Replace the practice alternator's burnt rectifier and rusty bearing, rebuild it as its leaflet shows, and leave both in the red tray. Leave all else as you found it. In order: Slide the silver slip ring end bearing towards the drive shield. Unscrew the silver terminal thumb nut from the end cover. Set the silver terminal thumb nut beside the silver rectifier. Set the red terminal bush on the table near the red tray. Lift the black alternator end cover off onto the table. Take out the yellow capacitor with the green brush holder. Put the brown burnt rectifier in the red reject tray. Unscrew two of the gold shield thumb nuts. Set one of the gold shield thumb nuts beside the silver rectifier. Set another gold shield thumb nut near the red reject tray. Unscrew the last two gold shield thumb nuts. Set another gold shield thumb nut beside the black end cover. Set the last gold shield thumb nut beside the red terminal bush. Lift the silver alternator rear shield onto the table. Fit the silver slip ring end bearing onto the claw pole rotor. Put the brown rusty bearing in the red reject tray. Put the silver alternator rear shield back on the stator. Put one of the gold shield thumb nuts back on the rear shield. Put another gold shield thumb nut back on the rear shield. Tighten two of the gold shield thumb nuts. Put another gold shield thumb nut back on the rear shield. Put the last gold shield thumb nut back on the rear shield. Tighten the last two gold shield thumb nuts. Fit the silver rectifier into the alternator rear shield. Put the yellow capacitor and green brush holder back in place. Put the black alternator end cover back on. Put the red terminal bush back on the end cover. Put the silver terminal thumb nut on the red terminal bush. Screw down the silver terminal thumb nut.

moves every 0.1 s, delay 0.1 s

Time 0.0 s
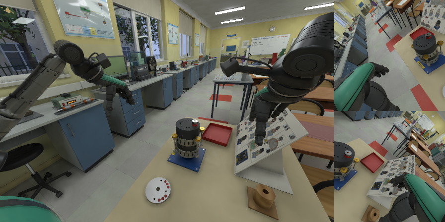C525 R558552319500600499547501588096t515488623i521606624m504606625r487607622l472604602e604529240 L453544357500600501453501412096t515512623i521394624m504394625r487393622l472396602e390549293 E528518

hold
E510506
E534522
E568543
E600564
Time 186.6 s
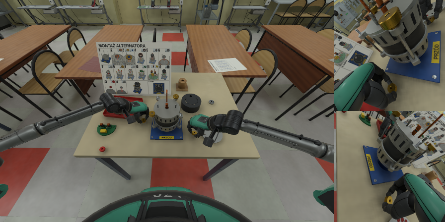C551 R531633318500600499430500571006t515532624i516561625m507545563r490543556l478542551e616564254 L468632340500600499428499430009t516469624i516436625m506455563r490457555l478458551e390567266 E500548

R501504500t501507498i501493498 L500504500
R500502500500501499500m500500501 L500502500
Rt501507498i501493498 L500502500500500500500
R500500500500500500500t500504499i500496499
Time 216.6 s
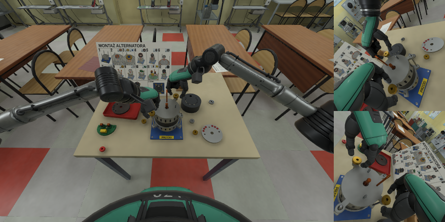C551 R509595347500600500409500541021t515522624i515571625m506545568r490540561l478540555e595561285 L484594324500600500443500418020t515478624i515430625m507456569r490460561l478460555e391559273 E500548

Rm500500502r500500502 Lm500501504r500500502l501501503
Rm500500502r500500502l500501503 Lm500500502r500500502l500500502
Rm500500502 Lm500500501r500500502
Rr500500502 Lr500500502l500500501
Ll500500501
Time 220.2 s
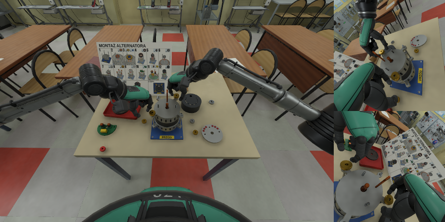C551 R510597347501600500424501565019t515522624i516570625m507543574r490540566l479539560e597561283 L477595325500600500423500436017t515478624i515436624m507457574r490460566l478461559e385555267 E500548

R515500493 L524498482i499492501
R501499492 L501499475i500493501
R492499492i500497499 L490499487
R490500492i501494499 L493500501i500499500
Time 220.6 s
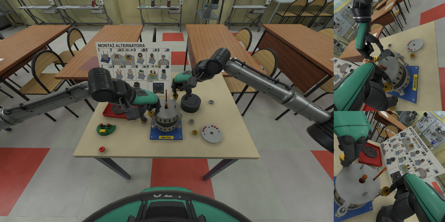C551 R514596345500600500424500565023t515522624i513577626m507543574r490540566l479539560e599561281 L483595318500600500423500436021t515478624i515428625m507456574r490460566l478461559e387557270 E500548

R492501491i502492499 L495500507i500502500
R495501489i503489499 L494500508
R499500489i502488498 L492500507i499504500
R502500488i502486498 L491500506i499507499
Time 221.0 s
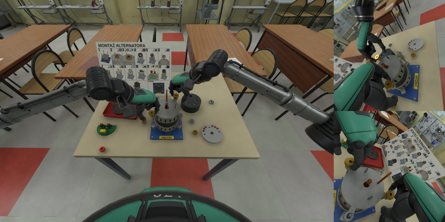C551 R511596342500600501424500565025t515522624i514580626m507543574r490540566l479539560e599561280 L482595321500600500423500437023t515478624i516423626m507456574r490460566l478461559e386556269 E500548

R505500489i502483498 L489500502i499509499
R506500489i503479498 L489500498i500510498
R498500491i502480497 L492499493i501511498
R489500494i501481497e493499507 L496499492
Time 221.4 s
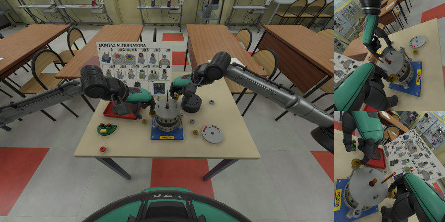C551 R513596339500600500424500565019t515522624i516569625m507543574r490540566l479539560e602561279 L478595322500600500423500436022t515478624i514426625m507457574r490460566l478461559e385555267 E500548

R489500516i499500500 L497500504i501508499
R500499536i498509502 L500501514i501506500
R513499524i498511502 L519500510i500500501
R524500505i498509502 L536500495i500496501
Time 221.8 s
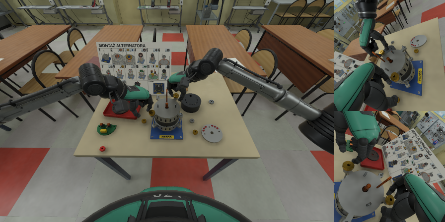C551 R510596347501600500424501565018t515522624i516567625m507543574r490540566l479539560e597561284 L477595325500600500423500436018t515478624i515434625m507457574r490460566l478461559e385555267 E500548

R515500493 L524499482i500495500
R501499493i500499500 L499498477i500496500
R492499493 L489499488i500498500
R490499492i501495499 L492500501
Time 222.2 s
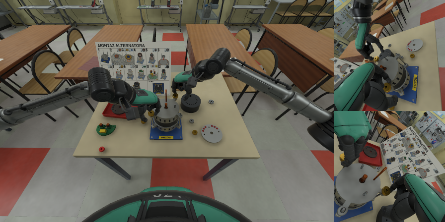C551 R514596345500600500424500565023t515522624i513576626m507543574r490540566l479539560e599560281 L483595318500600500423500436020t515478624i515428625m507457574r490460566l478461559e387557270 E500548

R491500491i502492499 L495500508
R495500491i503489499 L495500509
R499500489i503488498 L492500508i498504500
R502500489i502487498 L489500507
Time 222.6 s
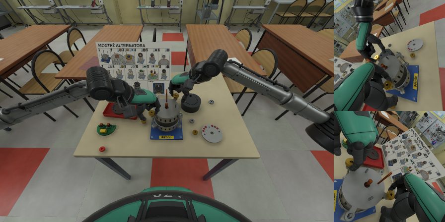C551 R511596342500600500424500565024t515522624i515579626m507543574r490540566l479539560e599561281 L482595320500600500422500437022t515478624i517425626m507457574r490460566l478461559e387557269 E500548

R506500493i500486498 L486500507i498507499
R507500497i499490498 L488501502i499511498
R496500495i499497499 L489501497i500515498
R483500494i499501500 L492500494i501515498
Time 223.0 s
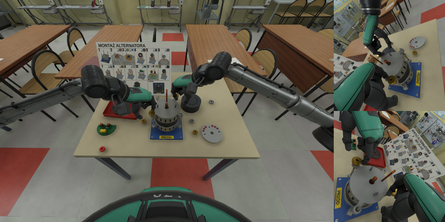C551 R513596339500600500424500565016t515522624i516564624m507543574r490540566l479539560e602561278 L478595322500600500423500436024t515478624i513421626m507457574r490460566l478461559e385555267 E500548

R487499511i499505502 L492500504i502517498
R498498529i499507502 L495500513i502520498
R502499524 L514499508i502512498e511503515
R502500510i500504500 L531500497i500497501
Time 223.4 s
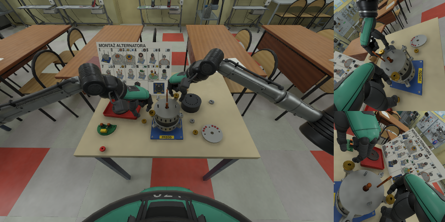C551 R510596346501600500424501565019t515522624i515569625m507543574r490540566l479539560e598561283 L477595325500600500423500436016t515478624i515437624m507457574r490460566l478461559e385555267 E500548

Ri500502500 L526499494i499492501
Li500491501
hold
Li500498500
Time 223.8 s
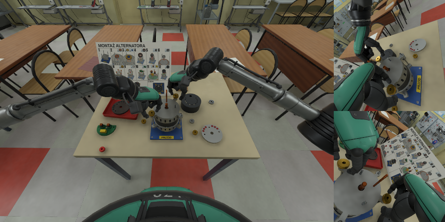C551 R510597347500600500424500565021t515522624i515572625m507543574r490540566l479539560e596561283 L484595323500600500423500436020t515478624i515429625m507456574r490460566l478461559e389557272 E500548

Ri500499500
hold
L501501501
R500500500
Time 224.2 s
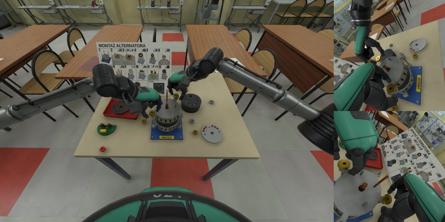C551 R510597347500600500424500565020t515522624i515571625m507543574r490540566l479539560e596561283 L484595323500600500423500436021t515478624i515428625m507456574r490460566l478461559e389557272 E500548

L500500500
hold
hold
hold
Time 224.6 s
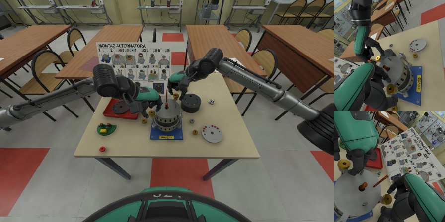C551 R510597347500600500424500565020t515522624i515571625m507543574r490540566l479539560e596561283 L484595324500600500423500436021t515478624i515428625m507456574r490460566l478461559e390557272 E500548

Rt500505500i500495500 Lt500495500i500504500
R500499500
Rt500505500i500495500 Lt500495500
Rt500504500i500495500 Lt500496500i500504500
Rt500504500i500495500 Lt500496500i500504500
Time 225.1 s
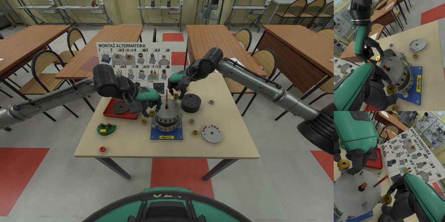C551 R509597347500600500424500565013t515527624i515567625m507543574r490540566l479539560e596561283 L484595324500600500423500436014t515473624i515432625m507457574r490460566l478461559e389557272 E500548

Rt500504500i500497500 Lt500501500i500504500
Rt500503499i500496499 Li500504500
Rt501510497i501490497m500500498r500500498l500500498 Li500504500
Rt502516495i503483494m500500497r500500497 Lt500499500i499500500
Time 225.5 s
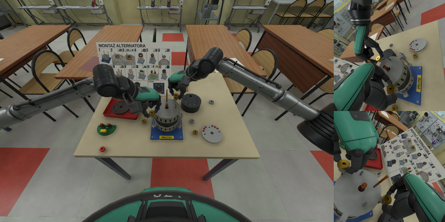C551 R509597347500600500424500565010t515529625i515565626m507543574r490540566l479539560e596561283 L484595324500600500423500436012t515473624i515436625m507457574r490460566l478461559e389557272 E500548

Rt502516495i503483494m500500497l501500497 Lt501493498i501505498m500500499
Rt502517495i503482494m500500497r500500497 Lt501486496i502511496m500500497r500500497l500500497
Rm500500497r500500497l501501498 Lt502482495i503516495l501500497
Rm500500497r500500497l500500498 Lm500500497r500500497
R500499499i502483495m500500497r500500497l500500498 L499498499m500500497r500500497l501499498
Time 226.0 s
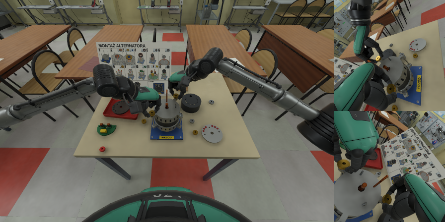C551 R509597347500600500424500565008t515530624i516563625m507543570r490540562l479540556e596561283 L484595324500600500423500436009t515471624i516438625m507456572r490460564l479461557e389557272 E500548

R500498499500497500500 L499498499500498500500m500500497l501499498
R500498499500492500500m500500497r500501497l500501498 L500498499500493500500t502485496m500500497r500500497l500500498
R500498499500489500500 L500498499500489500500m500500497r500500497l500500498
R500497499500487500500i503483494m500500497l500501498 L500497500500487500500
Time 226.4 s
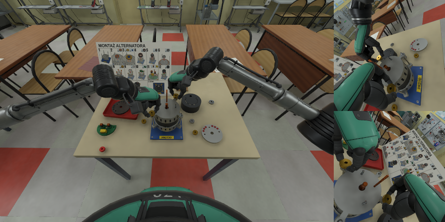C551 R509597347500600500420500560008t515530624i515563626m507544566r491540559l479540554e596561283 L484595323500600500426500433008t515470624i516437625m507456569r490460561l479460555e389557272 E500548

R500496499500487500500m500501498r499501498l500501498 L500496499500487500500m500500497r500499497l500499498
R500496499500488501500 L500495499500487500500
R500495499500491501500 L500495499500491500500m500500497l500499498
Rt499516495m500501499r500502499 L500496499501496500500
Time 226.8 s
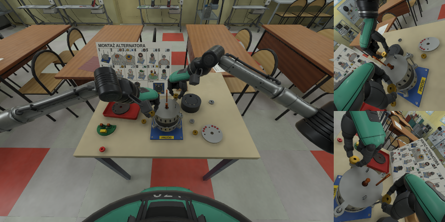C551 R509596347500600500410500544008t517530624i516563625m507544563r490541557l478541552e595561284 L484595323500600499440500420008t515470624i516437625m507456565r490459557l479459552e390559272 E500548

Lm500499498r499499499l500499499
L500497500500500501500
R500500499
Lr500498499
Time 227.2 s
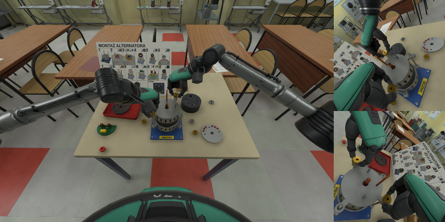C551 R509595347499600500409500541009t516530624i516563625m507545563r490543556l478542551e595561284 L484595323500600500443500418009t515470624i516437625m507455563r490459556l478458551e391559273 E500548

hold
hold
R500499498
hold
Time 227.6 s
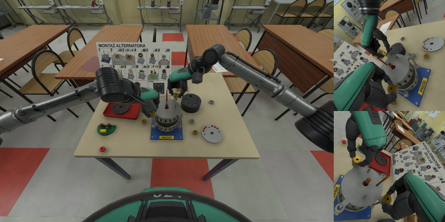C551 R509595347499600500409500541009t516530624i516563625m507545563r490543556l478542551e595561284 L484595323500600500443500418009t515470624i516437625m507455563r490457556l478458551e391559273 E500548

hold
hold
R500498499 Lt501492498i500508498
R500496499 Lt499500500i500501500
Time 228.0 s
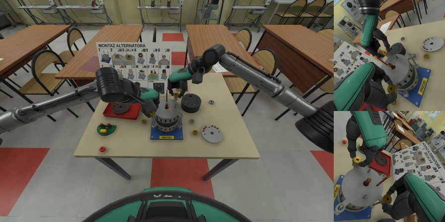C551 R509595346499600500409500541009t515530624i516563625m507545563r490543556l478542551e595561284 L484595323500600500443500418009t515470624i516437625m507455563r490457556l478458551e391559273 E500548

R500493499e502494502 Lt500501500i500499500
R500491499 Lt500501500i501498500
R501490499 Lt500502500i500498500
R500490500 L500500499t500503500i500497500
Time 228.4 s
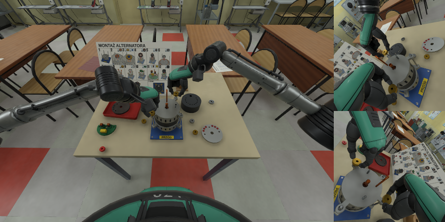C551 R509593346500600500409500541009t515530624i516563625m507545563r490543556l478542551e595559285 L484594324500600500443500418012t515472624i516435626m507455563r490457556l478458551e391559274 E500548

R500493500 Lt500506500i499494500m500501504r500502504l501502502
Lm500502507l500501503
Lt500503500m500502508r500502507l501502506
Lm499500506l500500504
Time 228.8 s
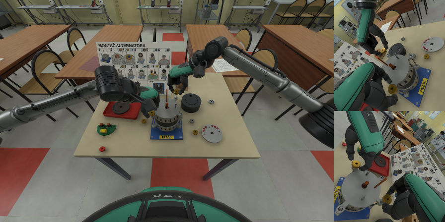C551 R509590346500600500409500541009t515530624i516563625m507545563r490543556l478542551e596558285 L484594323500600500443500418019t515477625i516430626m507457566r490459558l478459553e391559274 E500548

R500500500 Lm499499505r500500503l500500502
Lr500500502l500500502
Lr500500502
Lr500500502
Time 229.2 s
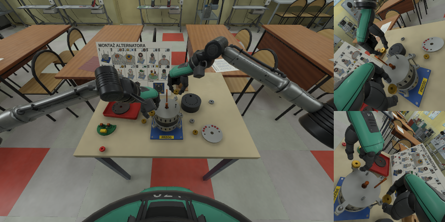C551 R509590346500600500409500541009t515530624i516563625m507545563r490543556l478542551e595558285 L484594323500600500443500418021t515478624i515428626m506457574r490459564l478460557e391559273 E500548

Lr500500502l500500501
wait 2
Ll501501501
L500499499
L500499498
hold
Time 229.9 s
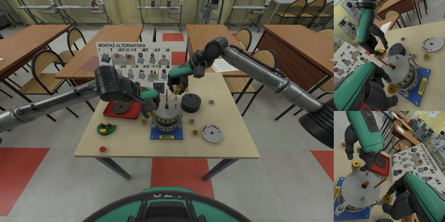C551 R509590346500600500409500541009t515530624i516563625m507545563r490543556l478542551e595558285 L484594323500600500443500418021t515478624i515428626m506456574r490459566l479461559e391559273 E500548

hold
hold
R514499500500502499500 L500500500500508500500
R529500500500504499500 L500499500500515500500
R542502500500506500500 L500499500500518499500
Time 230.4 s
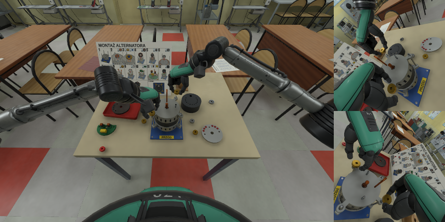C551 R512590346500600500409500542009t515530624i516563625m507545563r490543556l478542551e597558284 L484594323500600500440500420021t515478624i515428626m506456574r490459566l479461559e391558273 E500548

R548507499500508501500 L502500498500517499500
R547517499500509500500 L503503492500511500500
R543527500500509500500 L504504486
R540534500500509500500 L498503487
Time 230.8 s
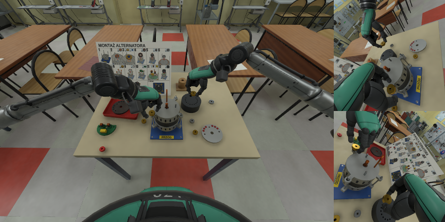C551 R531594346500600500415500552009t515530624i516563625m507545563r490543556l478542551e608557274 L485594322500600500423500436021t515478624i515428626m506456574r490459566l479461559e389557272 E500548

R538537500500509499500 L490502492e490493490
R537537500500509499500 L491500499
R536537500500509500500 L495499506
R534537501500508500500 L496500509
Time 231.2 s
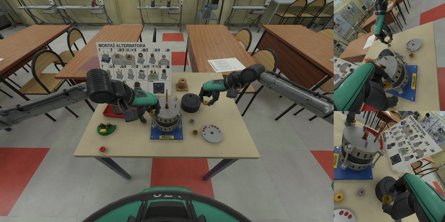C551 R548609346500600500423500563009t515530624i516563625m507545563r490543556l478542551e615558264 L483595318500600500423500437022t515478624i516426626m506456574r490459566l479461559e386556269 E500548

R528536501500507500500 L494500510i498503499
R517534501e501503495 L492500508
R506531500 L490500507i498505499
R501523500 L488500504i499508499
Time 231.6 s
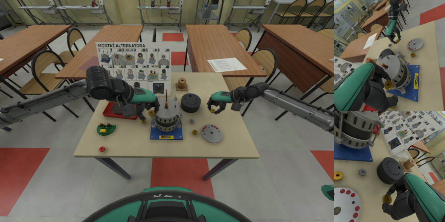C551 R559625346500600500429500571009t515530624i516563625m507545563r490543556l478542551e616560259 L481595321500600500422500437023t515478624i515423626m506456574r490459566l479461559e386556269 E500548

R499515499 L488500499i500510499
R499509499 L491500493i501511499
R500507499 L494500492
R501504499 L496500503i502511498
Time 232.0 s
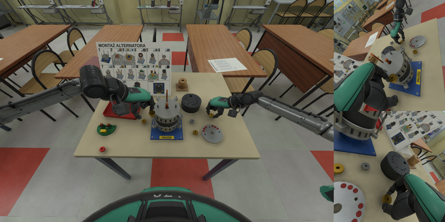C551 R560633346500600500429500570009t515530624i516563625m507545563r490543556l478542551e615562259 L477595322500600500423500436023t515478624i514425626m506457574r490459566l479461559e384554266 E500548

L500500513
R500500500 L519499509i500499500
Rt502516495 L536500495i499495501
L522500483i499495501
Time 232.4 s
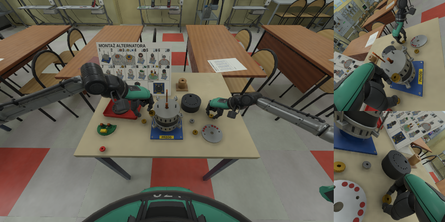C551 R560635346500600500429500571009t515530624i516563625m507545563r490543556l478542551e615563259 L479595325500600500423500436018t515478625i515434624m506457574r490459566l479461559e386555269 E500548

L498499478i500497501
L490499488
L494500501
L495500508i500503499
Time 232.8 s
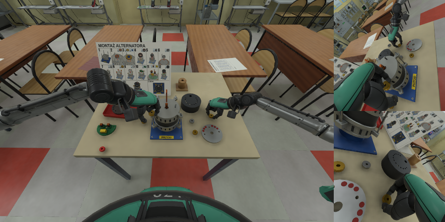C551 R560635346500600500429500571009t516530624i516563625m507545563r490543556l478542551e615563259 L483595318500600500423500436022t515478625i515426626m506456574r490459566l479461559e387557269 E500548

L494500510
L492500510i498504499
L489500510i498503499
L485500509
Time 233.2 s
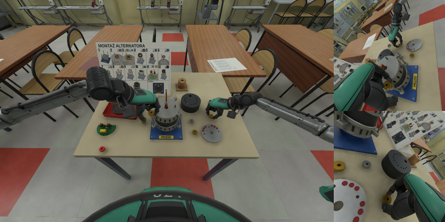C551 R560635347500600500429500571009t516530624i516563625m507545563r490543556l478542551e614563260 L482595320500600499422500437021t515478624i517427626m506456574r490459566l479461559e386556269 E500548

L482500508
L482500506i496507499
L482501505i495511499
L482501516i494515498
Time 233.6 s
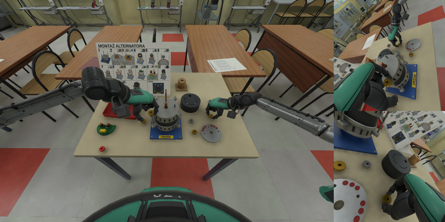C551 R559635347500600500429500571009t516530624i516563625m507545563r490543556l478542551e614563260 L479595320501600499421500439026t515478624i520419626m506456574r490459566l479461559e384555267 E500548

L486501527i494520498
L504501521i493523497
L531501496i499514498e519509522
L522499482i499498500e507503509
